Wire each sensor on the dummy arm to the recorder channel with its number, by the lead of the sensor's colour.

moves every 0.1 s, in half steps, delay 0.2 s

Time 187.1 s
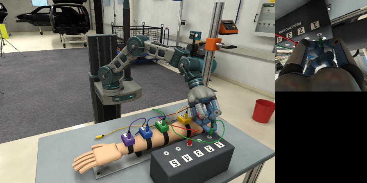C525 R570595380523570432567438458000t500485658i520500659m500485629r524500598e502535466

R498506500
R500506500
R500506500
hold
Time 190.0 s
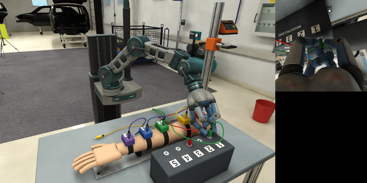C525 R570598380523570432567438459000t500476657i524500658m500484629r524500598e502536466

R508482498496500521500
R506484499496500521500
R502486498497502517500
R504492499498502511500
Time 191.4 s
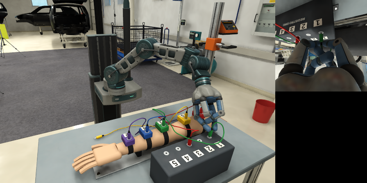C525 R571593379509571430576450459000t500484660i518500658m500485630r524500598e513538468

Rt500521490i490500497
Rt500517491
Rt500521488
Rt500526484
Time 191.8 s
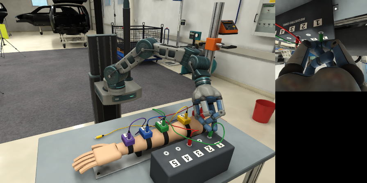C525 R571593379509571430576450459000t500486660i516500660m500487631r524500598e513538468

Rt500528482
hold
Rt500527481
R500502498
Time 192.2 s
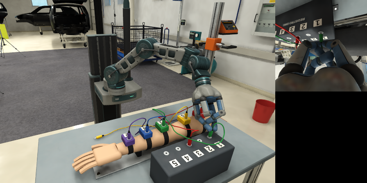C525 R571593379509571430576450459000t500488659i516500660m500488631r524500598e513538468

R500506498
R500512500
R500520500
R500526500500498502500
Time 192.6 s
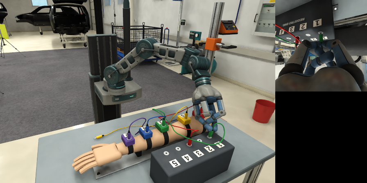C525 R571594379510570430576449459000t500489658i515500660m500488630r524500598e513538468

R500532500t500504499
R500538498
R502544498503500503500t500506498
R502548498t500510496
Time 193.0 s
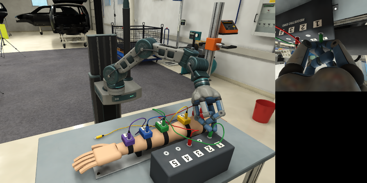C525 R571595379510570429576448460000t500488658i515500659m500488630r524500598e512538467

R503548497t500515494
R503550495t500519492
Rt500521490
Rt500523487
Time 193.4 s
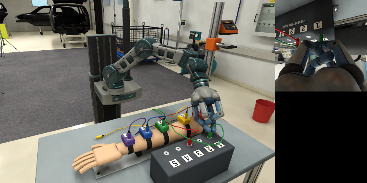C525 R570595380510569428575447461000t500488659i515500660m500488631r524500598e512539468

R505552493
R505544493
R505532495
R505518495
R503506495
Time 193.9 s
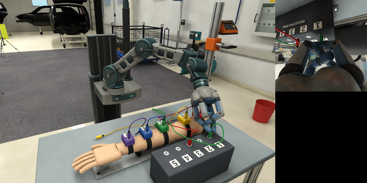C525 R571595380510569429576448460000t500489658i515500659m500489631r524500598e512539468

R503498495
R503492495t500505497
R503492497t500508494
Rt500512492
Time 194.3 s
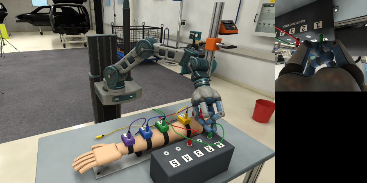C525 R571595380509571430577450459000t500488659i516500660m500489631r524500598e513538468

R502496498t500518488
Rt500523485
Rt500526484
Rt500506494i507500500
Rt500489499
Rt500488499i507500500
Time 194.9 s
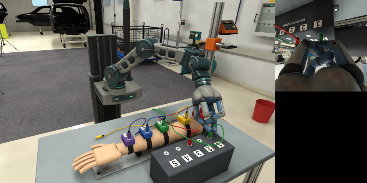C525 R571594379509571430577450459000t500487658i516500660m500487630r524500598e513538468

Rt500487501i507500499
Ri507500499
Ri506500499
Ri503500498
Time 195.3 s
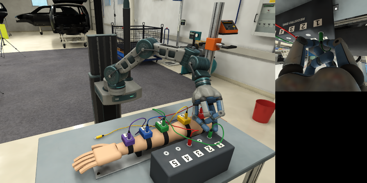C525 R571594379509571430577450460000t500474657i524500660m500484629r524500598e513538468

hold
hold
hold
R498488509
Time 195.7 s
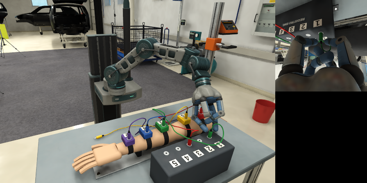C525 R571594379509571430577450460000t500472657i528500658m500484629r524500598e513538468

R492476518
R480464529503496503500
R465460536504490511500
R449462540511480522500
R439470540515472532500
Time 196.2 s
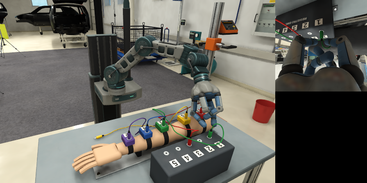C525 R568589384509572431578452461000t500472657i528500657m500484629r524500598e508533471

R424480537519466539500
R410488538521462542500
R398496538524460544500e442476506
R391504536522460546500e444480506
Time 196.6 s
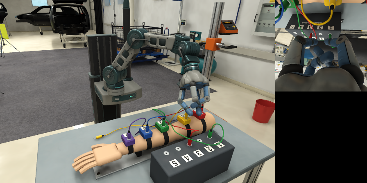C525 R555583392505580440594475475000t500472657i528500657m500484629r524500598e497525474

R384512533522460546500
R378520534522460544500
R377528535524460544500
R374532531522462544500
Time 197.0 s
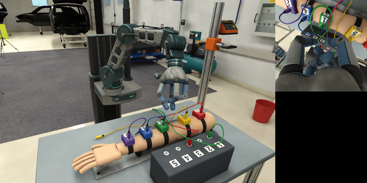C525 R531584400494588453600508503000t500472657i528500657m500484629r524500598e484520476

R377538528522462544500
R377544526522462544500
R379550526522462544500
R384554523522462544500
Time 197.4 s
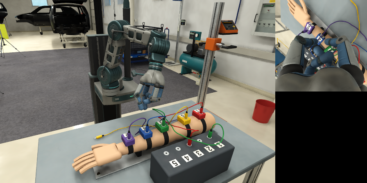C525 R505591407478590463588535533000t500472657i528500657m500484629r524500598e474517479

R392558521522460544500
R398562520522460544500
R408564520522462544500
R420566517521462542500
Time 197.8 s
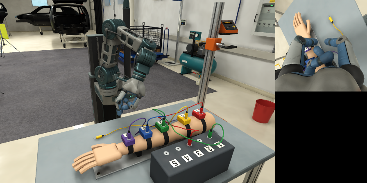C525 R481603412460586468560551562000t500472657i528500657m500484629r524500598e469517479

R439562511519464539500
R453558508515470534500
R469552507512476526500
R478548505509482521500
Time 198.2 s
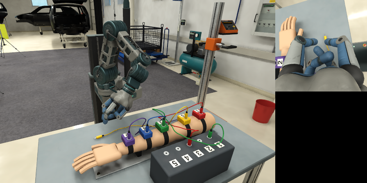C525 R465616415445576467525553581000t500472657i528500657m500484629r524500598e474520474

R486540503507488513500
R495530503503494505500
R498518500500498502500e503512495
R500510500e500508498
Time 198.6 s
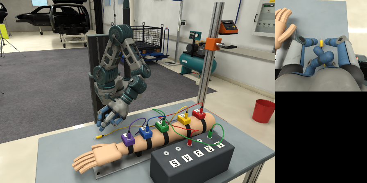C525 R461626416439571464508550586000t500472657i528500657m500484629r524500598e481524470

hold
hold
hold
hold
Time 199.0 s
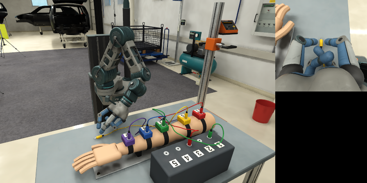C525 R461627416439571464507550586000t500472657i528500657m500484629r524500598e481525470

hold
R495510497
R491520496
R491530494
R493532495
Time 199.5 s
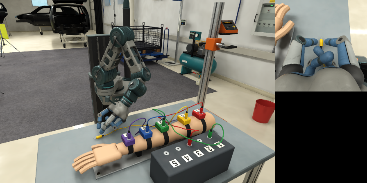C525 R460629415439570464507550586000t500472657i528500657m500484629r524500598e482526469

R498528498
R500520500
R500514500
R500510500
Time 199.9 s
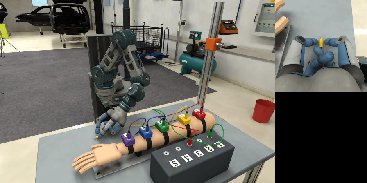C525 R459635415439570464507550586000t500472657i528500657m500484629r524500598e484529466

hold
hold
Rm500497497
Rm500498497
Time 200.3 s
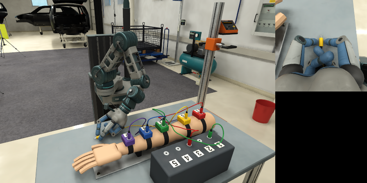C525 R459636415439570464507550586000t500472657i528500657m500484628r524500598e485530465

Rm500499498
Rt500512500i493500501
hold
Ri493500501
Rt500510499i492500500
Rt500514497i494500499
Rt500518495i491500498
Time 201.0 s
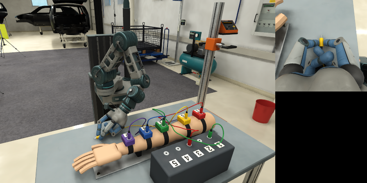C525 R459636414439570464507551586000t500479659i522500659m500484628r524500598e485530465

Rt500520492i487500496
Rt500521488i486500494
Rt500517489i484500493m500498498
Rt500514491i484500492
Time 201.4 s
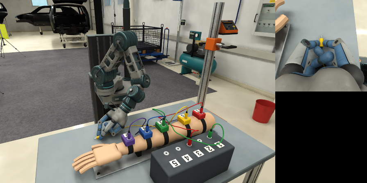C525 R459635414439570463507551585000t500483660i519500660m500485629r524500598e485530466

Rt500512491
Rt500513491i484500492
Rt500514490
hold
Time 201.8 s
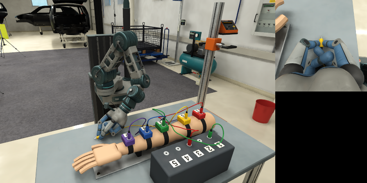C525 R459636414438570463507551586000t500483657i519500659m500484628r524500598e485530465

R500504500t500515492
R500500500t500515494
R498498500
hold
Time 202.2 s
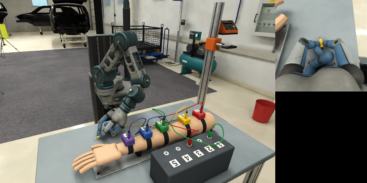C525 R459636414439570464507550586000t500484656i519500659m500484628r524500597e485530466

hold
hold
R500498500
R500492500
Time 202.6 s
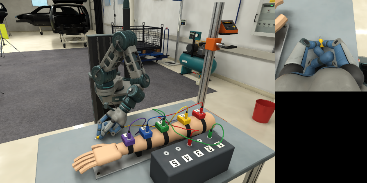C525 R459635414439570464507550586000t500484657i519500659m500485628r524500597e484530466

R502482500
R502472502
R504460499500502498500
R507444496501504494500
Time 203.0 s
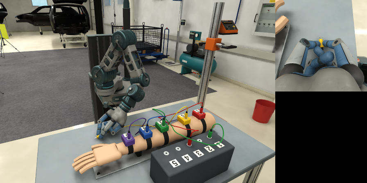C525 R459633414439571464507550586000t500484657i519500659m500485628r524500597e482527467

R513426493499508488500
R518410488498516480500
R528398480498522470500
R537392472497528460500
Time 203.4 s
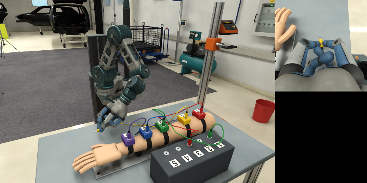C525 R461620414442574466514550586000t500484657i519500659m500485628r524500597e473520474

R545390464497532456500
R554394456496534454500
R561404450496534454500
R566414445496534452500
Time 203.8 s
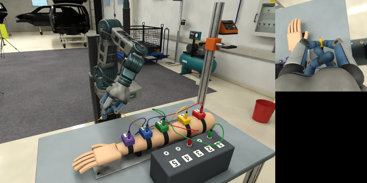C525 R470598408460588474545543578000t500484657i519500659m500485628r524500597e464517478

R571426438498536451500
R576438433498536451500
R574452435496532454500e477524452
R565462441495530458500
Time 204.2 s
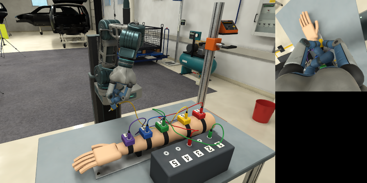C525 R485580396487597479575523562000t500484657i519500659m500485628r524500597e467519470

R558470447496528460500
R553482452496524464500e447550446
R543492460497520468500e460538449
R538500467498518470500e479518458
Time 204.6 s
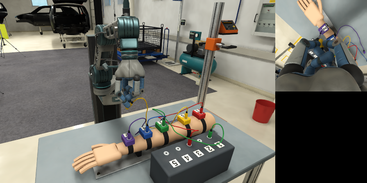C525 R499573384510597477590502544000t500484657i519500659m500485628r524500597e459526460

R544508466497518468500
R554514458498524462500
R560522448498530453500
R562534444497534449500
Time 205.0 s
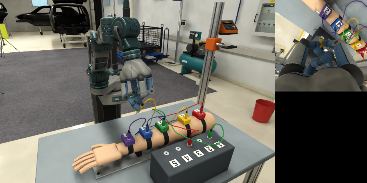C525 R507572376526592472594484532000t500484657i519500659m500485628r524500597e458529453

R556544447497534449500
R548554455496530454500
R537562461498526462500
R525562472498518474500
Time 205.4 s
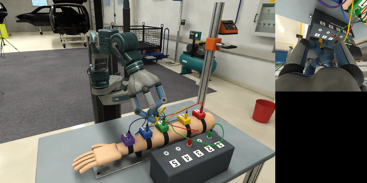C525 R520578365547579461588453511000t500484657i519500659m500485628r524500597e456531452

R518558480499510484500
R512546487
R507534492
R503518497
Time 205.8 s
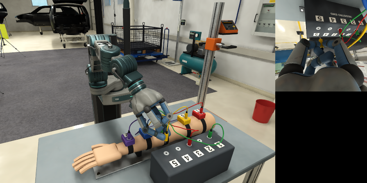C525 R525589359555571455580440502000t500484657i519500659m500485628r524500597e456534450

R502510500
hold
hold
hold
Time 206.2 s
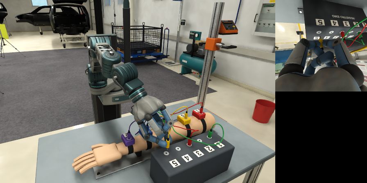C525 R525593358555570455580439502000t500484657i519500659m500485628r524500597e457535449

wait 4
R500506500498500500500
R500510500
R500512500498502502500
R498510498
R500510500
